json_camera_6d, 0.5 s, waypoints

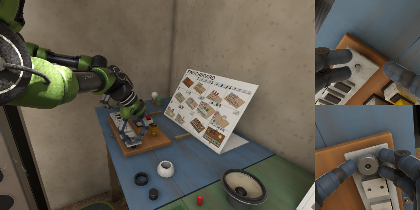R -91 125 616, -4 94 35, -95 7 -29, 25, tips 0 -21 145, 12 22 147, -12 21 146. L -234 12 871, -3 93 36, 53 -29 79, 34, tips 0 26 130, 12 -25 130, -12 -25 131. Base. Camera 1226, 3 -93 -36
{"right": {"position": [-0.091, 0.125, 0.616], "rotation": [0.294, 0.345, -0.891, -0.955, 0.067, -0.289], "gripper": 0.025, "thumb": [0.000, -0.021, 0.145], "index": [0.012, 0.022, 0.147], "middle": [-0.012, 0.021, 0.146]}, "left": {"position": [-0.234, 0.012, 0.871], "rotation": [-0.846, -0.216, 0.488, 0.533, -0.294, 0.793], "gripper": 0.034, "thumb": [0.000, 0.026, 0.130], "index": [0.012, -0.025, 0.130], "middle": [-0.012, -0.025, 0.131]}, "base": [0.000, 0.000, 0.000]}

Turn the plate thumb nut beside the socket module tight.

{"right": {"position": [-0.090, 0.124, 0.616], "rotation": [0.784, 0.245, -0.570, -0.620, 0.264, -0.739], "gripper": 0.017, "thumb": [0.000, -0.017, 0.146], "index": [0.012, 0.017, 0.147], "middle": [-0.012, 0.017, 0.146]}, "left": {"position": [-0.234, 0.012, 0.871], "rotation": [-0.846, -0.215, 0.489, 0.533, -0.294, 0.793], "gripper": 0.034, "thumb": [0.000, 0.026, 0.129], "index": [0.012, -0.025, 0.130], "middle": [-0.012, -0.025, 0.130]}, "base": [0.000, 0.000, 0.000]}
